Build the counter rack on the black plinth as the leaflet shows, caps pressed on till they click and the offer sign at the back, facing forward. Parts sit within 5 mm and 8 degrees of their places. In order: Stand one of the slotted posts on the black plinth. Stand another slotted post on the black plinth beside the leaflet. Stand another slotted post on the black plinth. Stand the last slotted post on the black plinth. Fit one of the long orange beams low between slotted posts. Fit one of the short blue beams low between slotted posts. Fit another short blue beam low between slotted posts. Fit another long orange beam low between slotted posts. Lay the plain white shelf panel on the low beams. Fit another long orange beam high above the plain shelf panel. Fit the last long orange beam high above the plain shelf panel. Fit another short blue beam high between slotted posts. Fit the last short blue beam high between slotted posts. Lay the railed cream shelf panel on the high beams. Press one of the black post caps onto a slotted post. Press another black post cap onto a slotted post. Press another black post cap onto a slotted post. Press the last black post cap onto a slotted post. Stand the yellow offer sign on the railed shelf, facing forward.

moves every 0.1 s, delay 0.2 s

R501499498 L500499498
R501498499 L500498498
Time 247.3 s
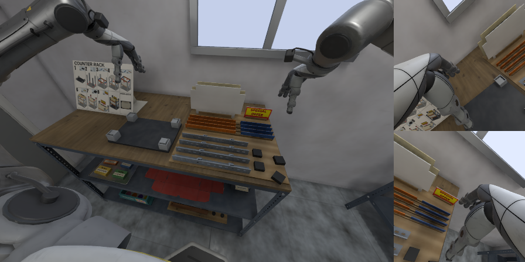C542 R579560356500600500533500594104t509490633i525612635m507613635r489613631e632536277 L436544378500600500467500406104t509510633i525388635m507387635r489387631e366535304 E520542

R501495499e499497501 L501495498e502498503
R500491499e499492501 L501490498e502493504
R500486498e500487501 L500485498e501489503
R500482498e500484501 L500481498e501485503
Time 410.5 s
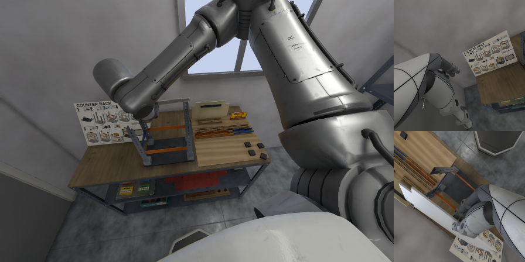C548 R454580362487536592517593466000t517541634i525557635m507557635r489555631e530504344 L351542296500600500539500408104t509510633i525388635m507387635r489387631e350533195 E477547

R502499500501500500500t499521492
R503499500t499521492
Rt499521492
Rt499521492
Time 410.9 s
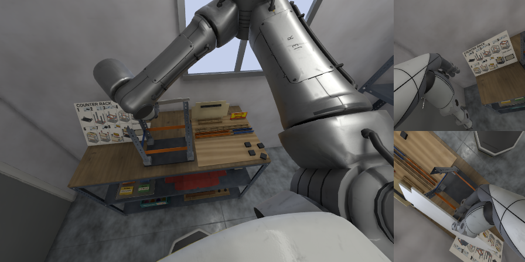C548 R454580363487536593517593467000t517541634i525557635m507557635r489555631e530504344 L351542296500600500539500408104t509510633i525388635m507387635r489387631e350533195 E477547

Rt499521492m500495498
R501501499t499521492
R502509499501499503500t499521491
R503520499502498506500t499521491r500498499
R504532499502498507500t499521491
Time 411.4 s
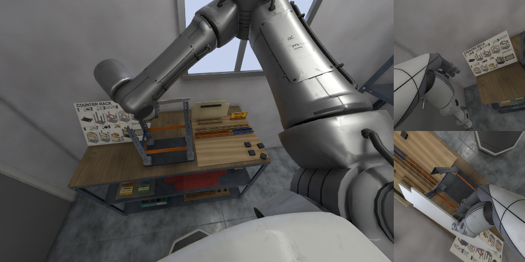C548 R454581363487535593517593467000t517541634i525557635m507557635r489555632e530504344 L351542296500600500539500408104t509510633i525388635m507387635r489387631e350533195 E477547

R504542499502499506500t499521491
R502546498t499521491r500499500
R501548498502499501500t499521492e487533508
R501548498503499501500t499521492
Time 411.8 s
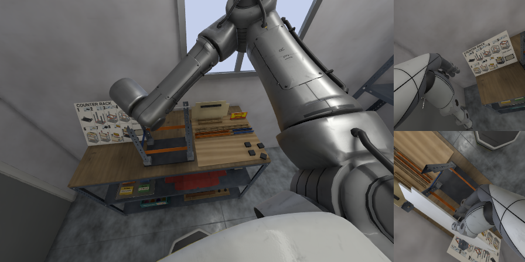C548 R455593363483532593510594469000t517541634i525557635m507557635r489555631e531514348 L351542296500600500539500408104t509510633i525388635m507387635r489387631e350533195 E477547

R502548498504499501500t499521492r500498499
R503547498506500501500t499521491
R503544498507500501500t499521491
R502536498507500501500t499521491
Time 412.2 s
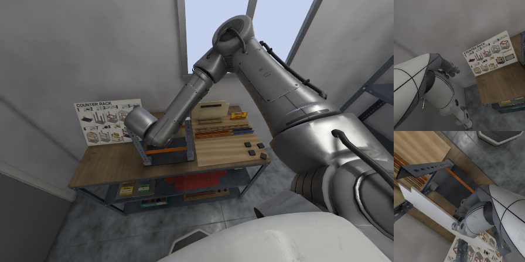C548 R455613362482529594509596472000t517541634i525557635m507557635r489555632e526528351 L351542296500600500539500408104t509510633i525388635m507387635r489387631e351533195 E477547

R502527498505499501500t499521491
R502514498503499501500t499521492
Rt499521492
Rt499521492
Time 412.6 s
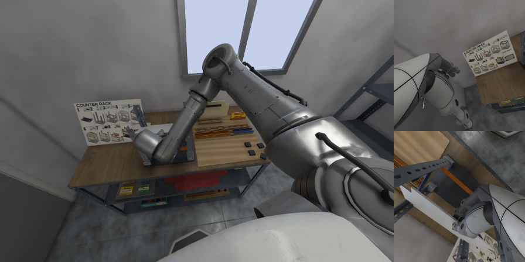C548 R455628362482521596508598480000t517541634i525557635m507557635r489555631e520542351 L351542296500600500539500408104t509510633i525388635m507387635r489387631e350533194 E477547

Rt499521491
R501500499t499521491
R501504500502500501500t499521491
R501509500504499501500t499521492
